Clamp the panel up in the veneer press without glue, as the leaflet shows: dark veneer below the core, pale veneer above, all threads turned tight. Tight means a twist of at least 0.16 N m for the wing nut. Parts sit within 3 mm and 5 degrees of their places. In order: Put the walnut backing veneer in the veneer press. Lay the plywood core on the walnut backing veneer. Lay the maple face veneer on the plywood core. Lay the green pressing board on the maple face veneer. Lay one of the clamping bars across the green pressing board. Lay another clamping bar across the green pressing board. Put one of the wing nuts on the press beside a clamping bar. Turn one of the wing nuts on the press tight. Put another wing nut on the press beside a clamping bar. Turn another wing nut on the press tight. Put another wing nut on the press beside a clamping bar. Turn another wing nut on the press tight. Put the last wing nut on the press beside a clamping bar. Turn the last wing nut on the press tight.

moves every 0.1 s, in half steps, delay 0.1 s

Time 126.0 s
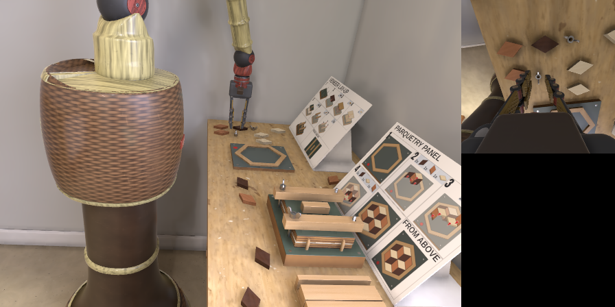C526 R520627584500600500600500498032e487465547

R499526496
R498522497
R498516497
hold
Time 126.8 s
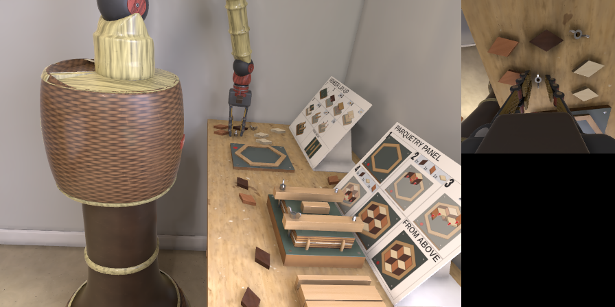C526 R520635583500600500600500498032e489471549

hold
hold
hold
hold
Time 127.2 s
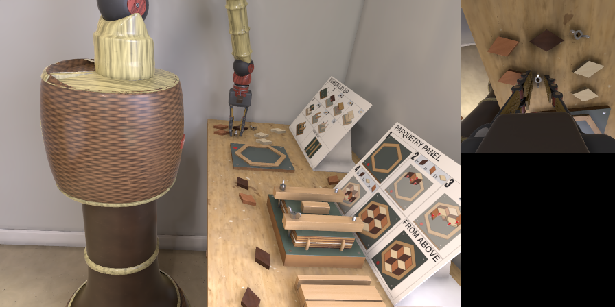C526 R520635583500600500600500498024e490471549

hold
hold
hold
hold
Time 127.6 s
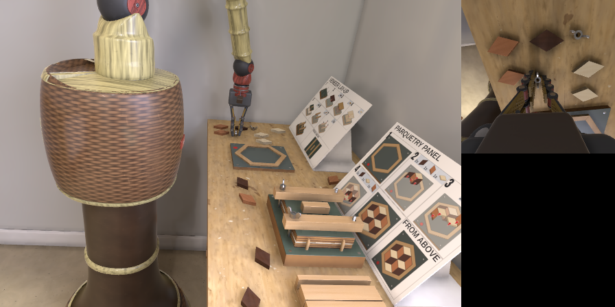C526 R520635583500600500600500498014e490471549

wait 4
R498496497
hold
R498496497
R498496497
hold
R498492497
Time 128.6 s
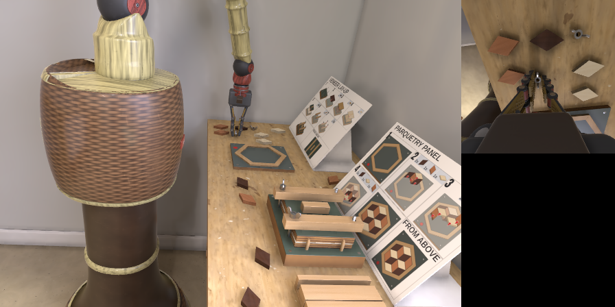C526 R520635583500600500600500498013e490471548

R499470496
R501446492500502500500
R514432468500510500500
R526434440500518500500e503456449
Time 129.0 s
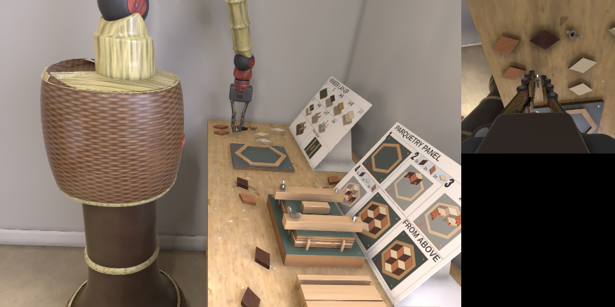C526 R521628582500600500600500497013e488466546

R540452415500526500500e515466442
R545472401498530501500e526480444
R550480398498530501500e532488445
R550484398497530500500
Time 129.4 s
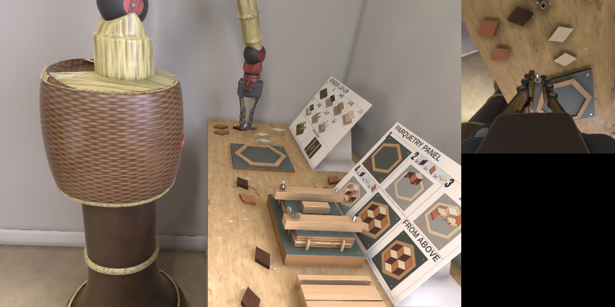C526 R530619564499600501598501478013e491457534

R548482399499532498500
R547482397499532498500
R547482395499530498500
R549482393497530500500
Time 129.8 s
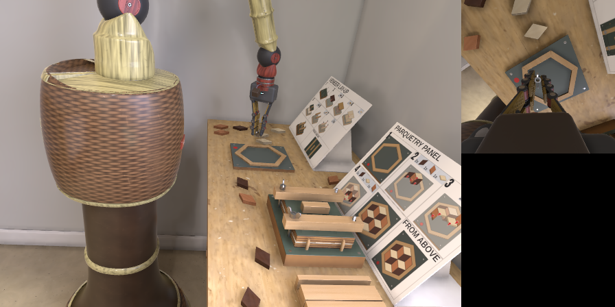C526 R540616543499600501590501457013e496454520

R549482396497532500500
R550480398497532500500
R550480398497532500500
R549482396497530500500
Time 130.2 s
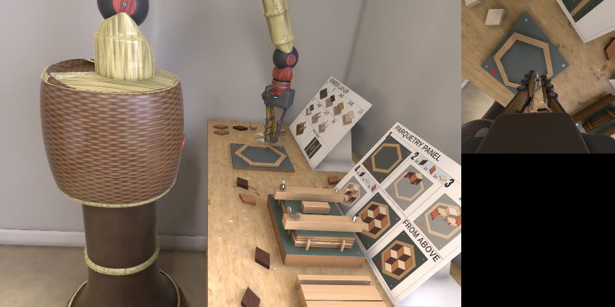C526 R551612521499600501578501438013e501452507

R549482396499530498500
R550482395499532498500
R550482395497532500500
R549482396497530500500
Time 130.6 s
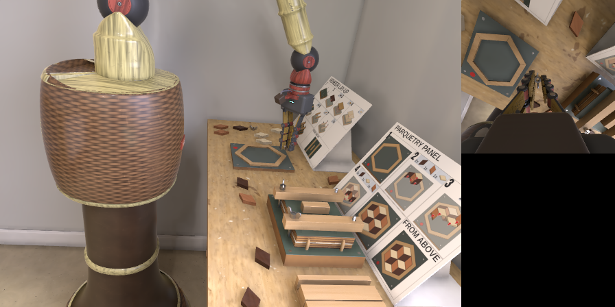C526 R561609499499600501562501421013e505451494

R549480396497530500500
R549482396499532498500
R549482396499532498500
R548482399497530500500
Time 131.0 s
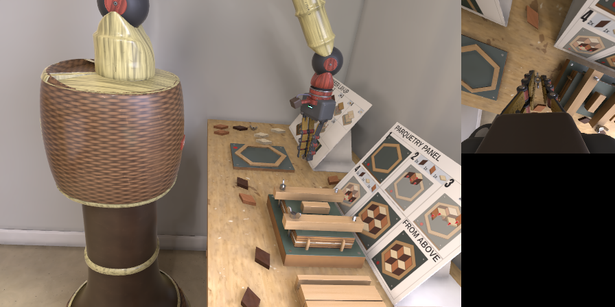C526 R572606478500600501542501409013e508452482

R546482403497528500500
R542482408499528498500
R538484416499526498500
R533486427500522500500
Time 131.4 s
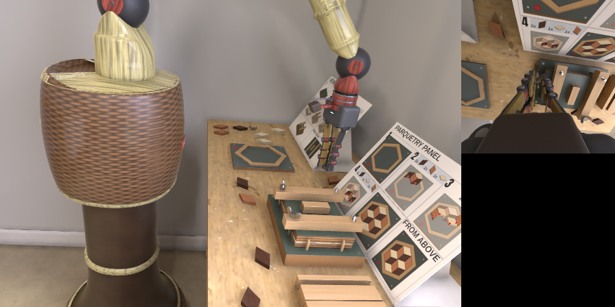C526 R581603458500600501523501403013e511454471

R528492440500518500500
R522498452497514500500
R512506469497510500500
R504510485
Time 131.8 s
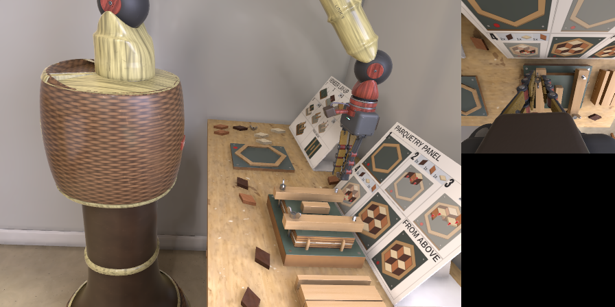C526 R587602446499600500511500401013e514458464

R501510494499502498500
R499506498
hold
hold
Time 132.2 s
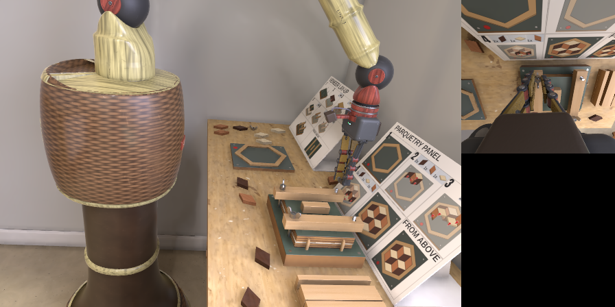C526 R588605444499600500509500400013e516460463

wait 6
R497498502
R498498504
hold
hold
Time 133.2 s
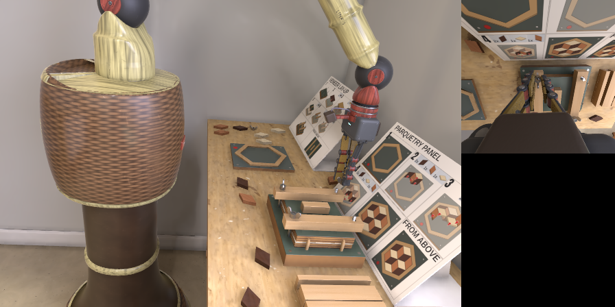C526 R588605445499600500509500400013e516461463

hold
R491498501
R486500501501500502500
R483502500
R486504498
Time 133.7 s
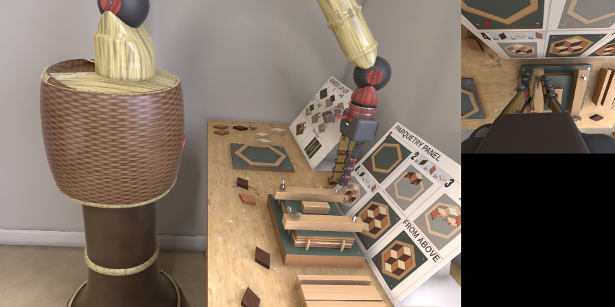C526 R586605445499600500509500400013e515460463

R489504498
R493504500
R496502501
R497502500501500502500
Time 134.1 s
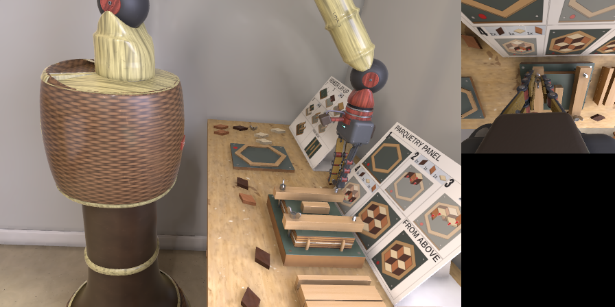C526 R585607445499600501509501400013e515461463

R497502500
R498504501
R498502501
R498504501
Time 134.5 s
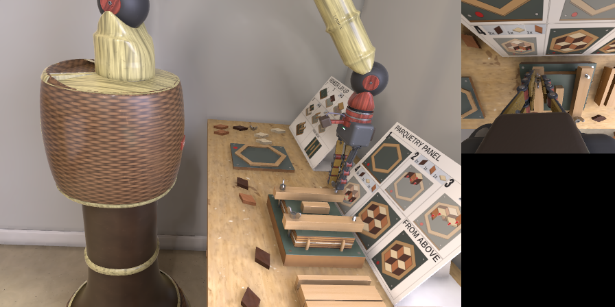C526 R585608444498600501509501400013e516462462

R497506500
R497510500499508498500
R497512500500544500500
R496508501502584499500
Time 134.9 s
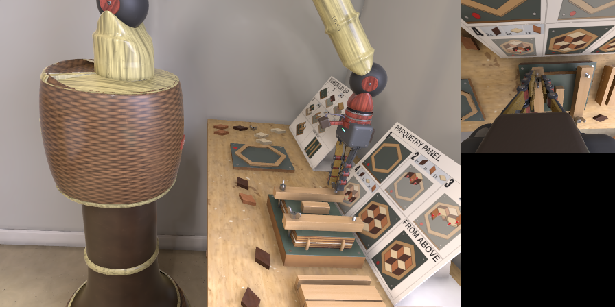C526 R585610444499600501503501400013e516462462

R495502504502606499500
R495502504502610499500
R495502504502610499500
R494502505502604499500
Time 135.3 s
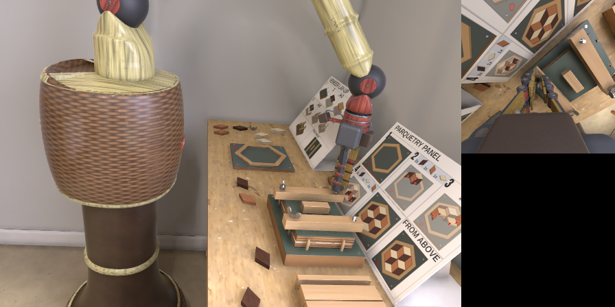C526 R584610444499600501434501425013e516463462

R494500505502566499500
R495500504502526499500
hold
hold
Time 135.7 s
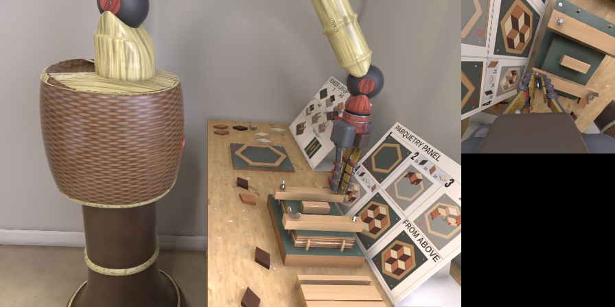C526 R584610444501600501410501456013e516462462

R495500504500500500510
hold
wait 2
R495500504
hold
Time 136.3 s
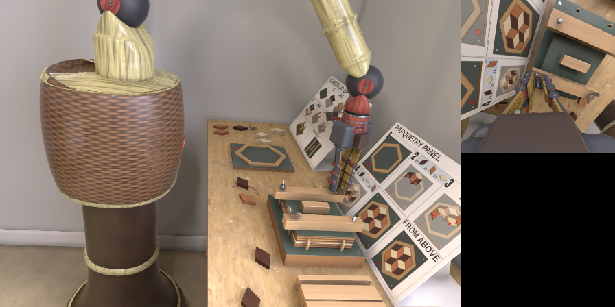C526 R584611445500600501410501456020e516462462

R498492501
R500470500
R499452496497500500477
R484462477496500501500
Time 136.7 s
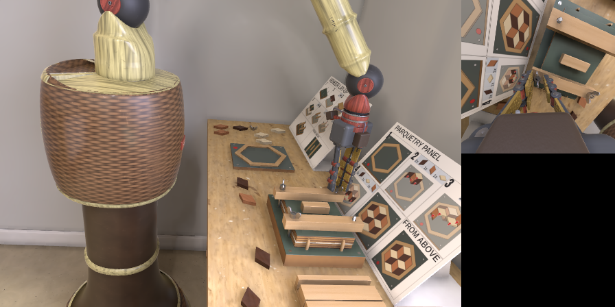C526 R584609445500600501410501456023e515461462

R466490463
R468512469
R482516488
R493514510
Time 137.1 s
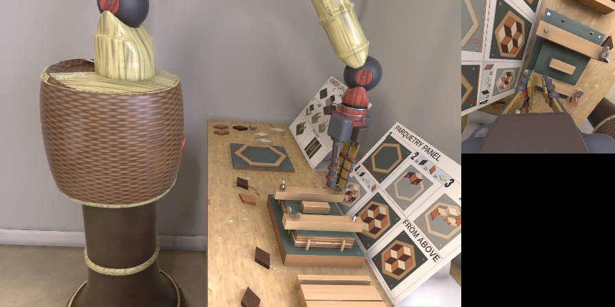C526 R580605439500600500410500456014e512457460

R495508528
R486502549
R481498566
R505496558
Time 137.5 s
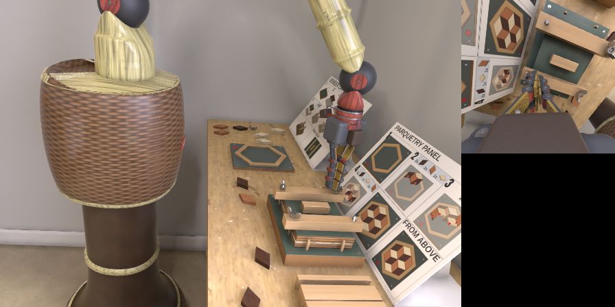C526 R578608444500600500410500456000e512458462

R536496536
R556498506
R563498484
R551498461
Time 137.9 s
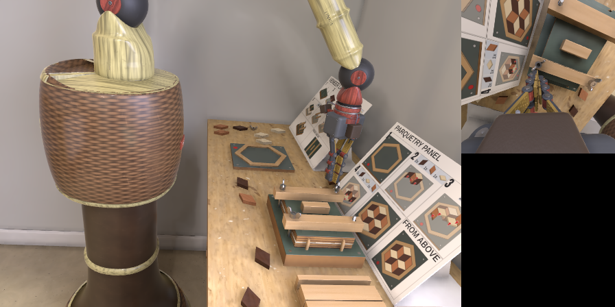C526 R583608452500600499410499456000e515460467

R532496445
R504494438
R482494437
R459498450
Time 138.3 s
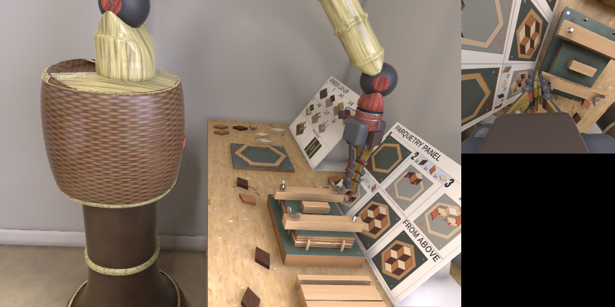C526 R591608442500600500410500456000e518464461

R447498471
R447498511
R451498552
R462498577
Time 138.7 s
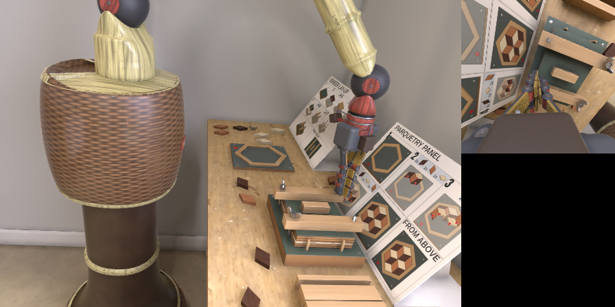C526 R582608436500600500410500456000e514460458

R473498579
R506496560
R537498535
R557498508
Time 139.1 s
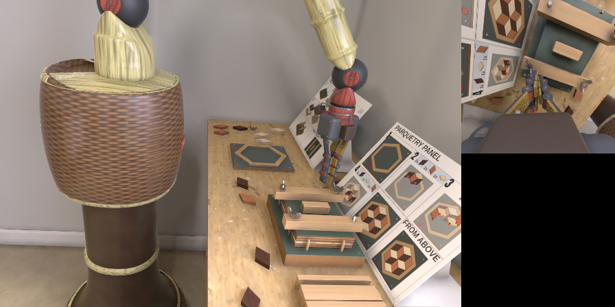C526 R577608450500600499410500456000e513457466

R564498486
R550496464
R530494446
R503494436
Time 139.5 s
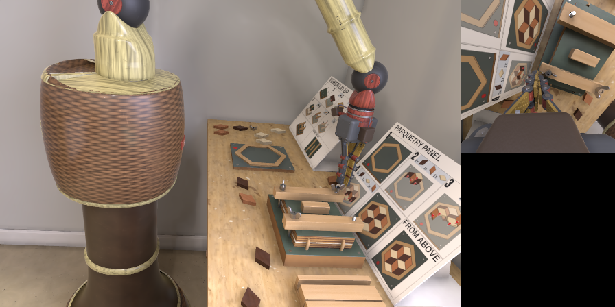C526 R590609449499600499410499456000e518463465

R483496436
R459498450
R447498471
R445498512
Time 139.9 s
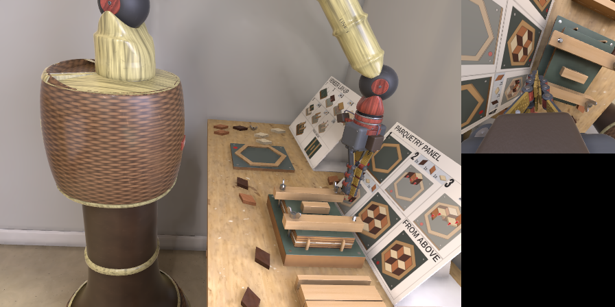C526 R588609436500600500410500456000e517463458

R451498552
R460496575
R471498580
R506498560
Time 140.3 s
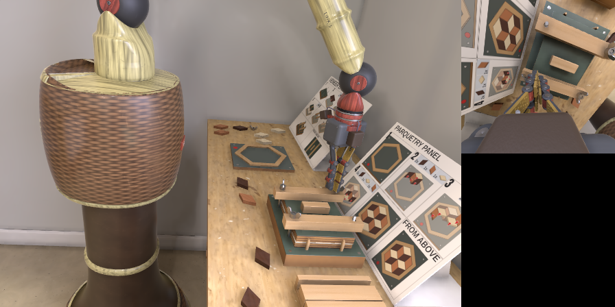C526 R578609443501600500410500456000e513458462

R537498535
R559498507
R563498484
R549496462
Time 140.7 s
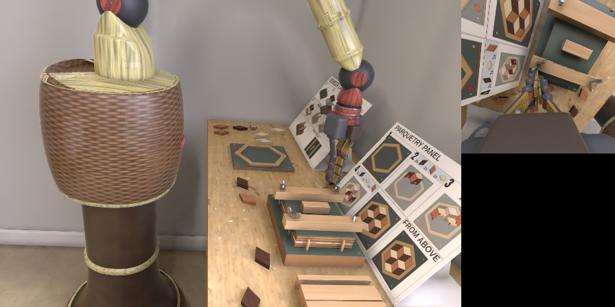C526 R583609452500600499410499456000e516460467

R530494446
R504494438
R483496436
R461498449
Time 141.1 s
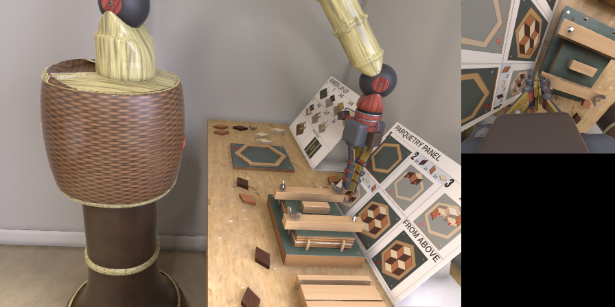C526 R591609442499600500410499456000e519464461

R447498471
R446496514
R451498552
R462498577
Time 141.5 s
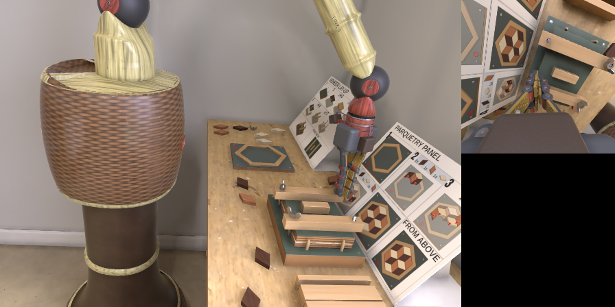C526 R582609436500600500410500456000e514461458

R471498580
R506496560
R537498535
R559498507
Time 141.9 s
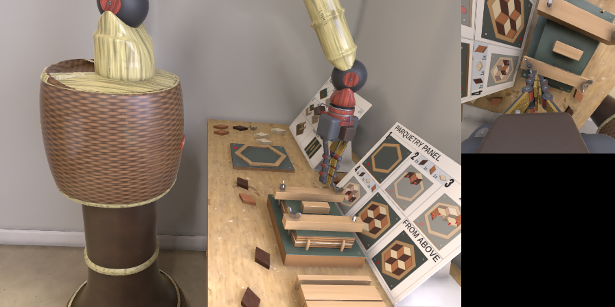C526 R577609450500600499410500456000e513457466

R563498484
R549496462
R530496446
R504496438
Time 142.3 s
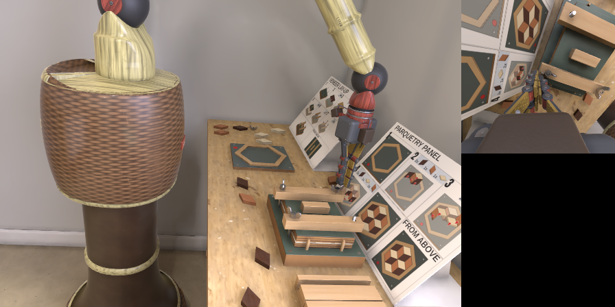C526 R590609449499600499410499456000e519463465

R484496437
R469496453
R466494473
R477482489
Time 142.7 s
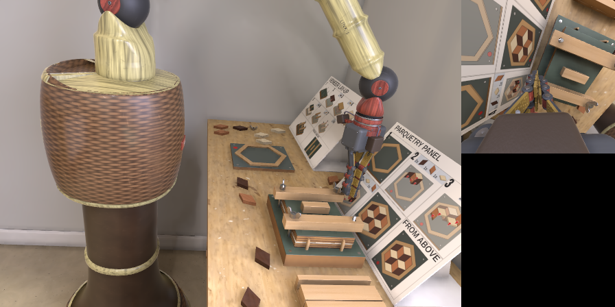C526 R588609437500600500410500456000e518464458

R488474501500492500532
R497476510498460501500
R497488520498426501500
R495498523498410501500
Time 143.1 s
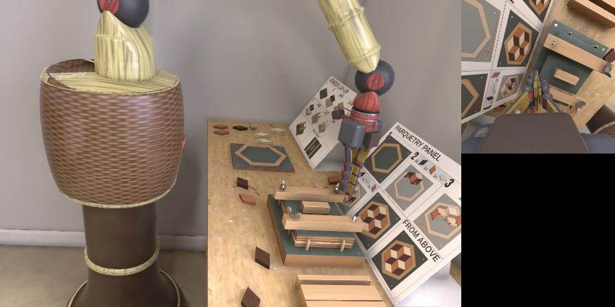C526 R586605436501600500416500446000e515460458

R497496520498406501500
R496494515498406501500
R496494515500406500500
R496496515500404500500
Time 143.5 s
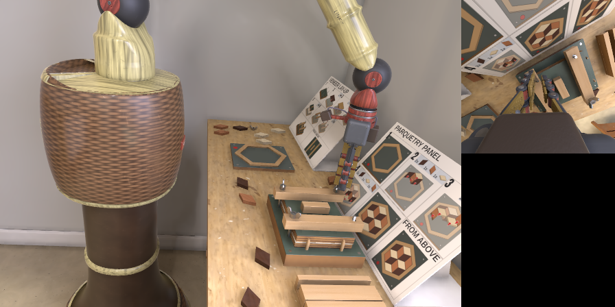C526 R585606440500600500468500405020e515459460

R496496515498404501500
R496496515498406501500
R496496515500410500500
R497496512500428500500
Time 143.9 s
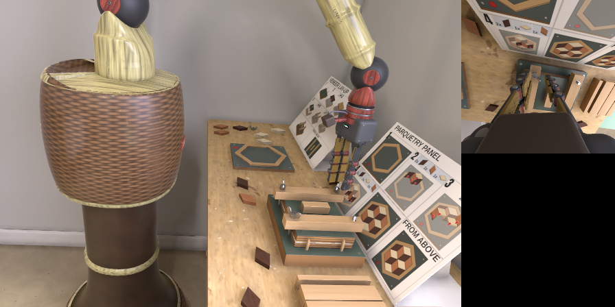C526 R585605443500600500537500407032e515459462

R496496508500452500500
R497496502500476500500
hold
R498498501
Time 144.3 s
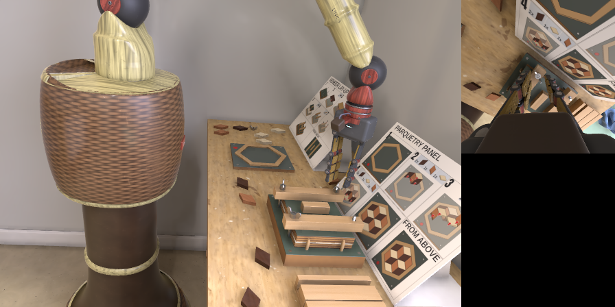C526 R584605444500600500569500428032e515458463

hold
hold
hold
R497506500500494500500
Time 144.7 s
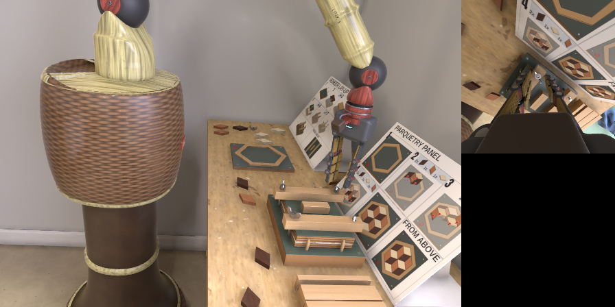C526 R585605444500600500569500428032e515458463

R497516500500486500500
R498520501500484500500
R498518501499484498500
R497514502499488498500
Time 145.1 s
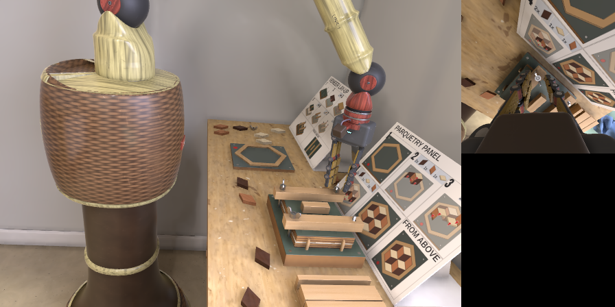C526 R585609444500600500576500435032e516461462

R497508502500492500500
R498500501500496500500
hold
hold
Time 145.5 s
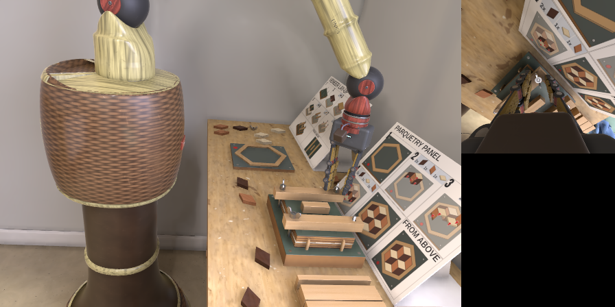C526 R584611444500600500579500439032e517462462

R500496500500500500468
hold
hold
Re494516502
hold
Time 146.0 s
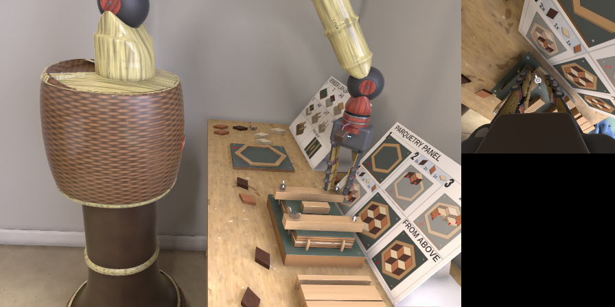C526 R585611444500600500579500439032e517462462

R496496501
hold
hold
hold
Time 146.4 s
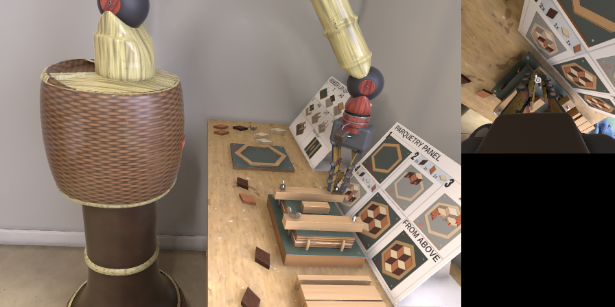C526 R585611444500600500579500439014e516463462

hold
R497498502500506500500
R497498502500542500500
R497498502502580499500
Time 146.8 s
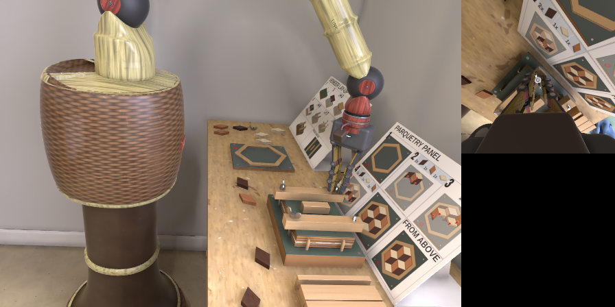C526 R585611444500600500576500435013e516463462

R497498502502598499500
R497498502502602499500
R497498502502602499500
R497496502502598499500
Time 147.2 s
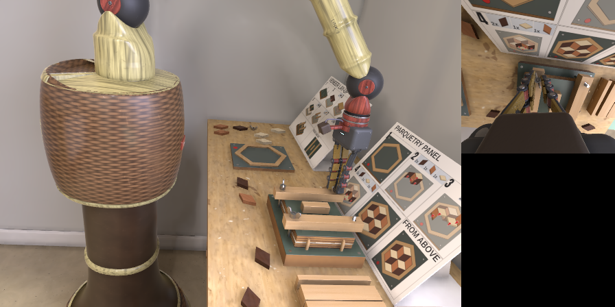C526 R585611444500600499515499401013e516463462

R497496502502574499500
R497496502502548499500
R497496502502524499500
Re503518498
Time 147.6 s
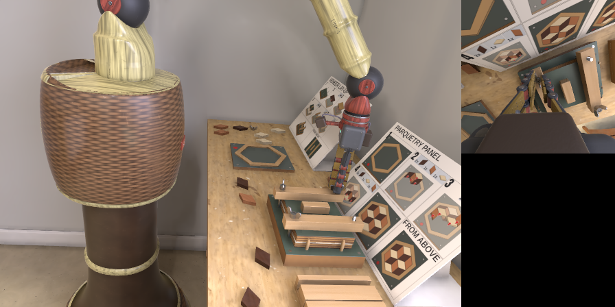C526 R585611444500600499470499404014e517463463

R498496501
hold
R498496501503506500518
hold
hold
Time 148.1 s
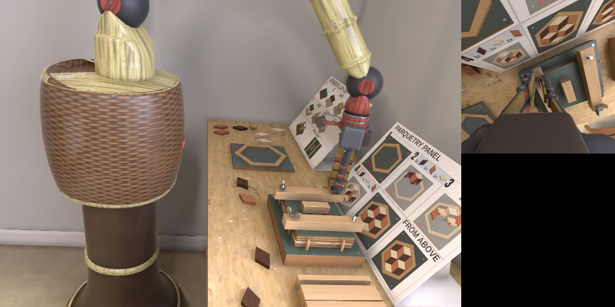C526 R585611444500600499469499405014e516463463

hold
hold
R498498501502504499500
hold
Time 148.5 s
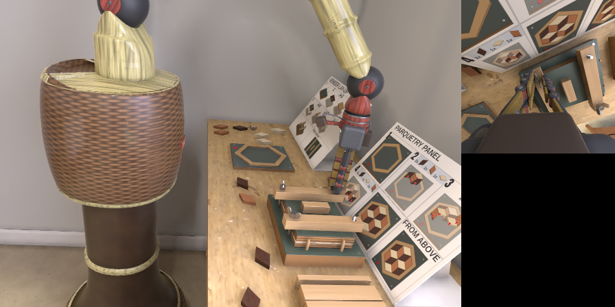C526 R585611444500600499468499405021e516463462

hold
R497492500
R497470500
R496450508
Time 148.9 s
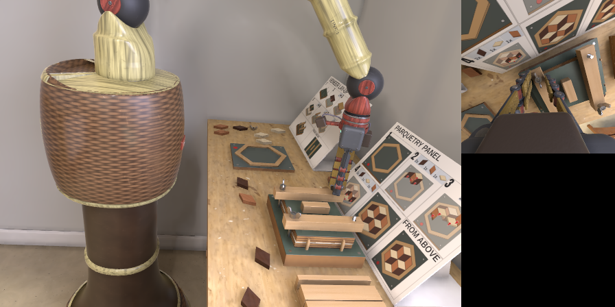C526 R585611444500600500467500406032e516463462

R488450541
R476468576
R471488600
R469504608
